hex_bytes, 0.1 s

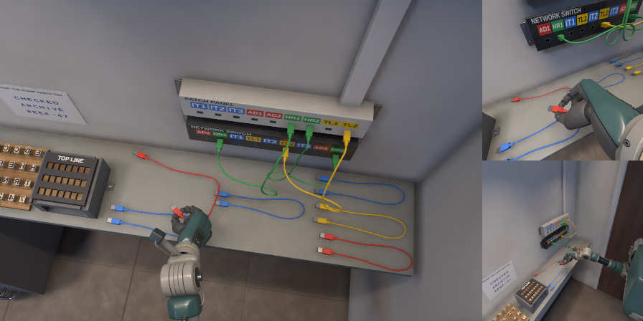R -151 1120 314, -49 71 50, 73 2 68, 2, tips 16 35 124, 16 59 126, 6 45 62, -10 43 56, -22 42 51. Base. Camera 2076, 0 93 38, 100 0 0

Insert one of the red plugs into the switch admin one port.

81180E75F7617FE8A2FFF800800800800800800800800800800800800800800800800800800
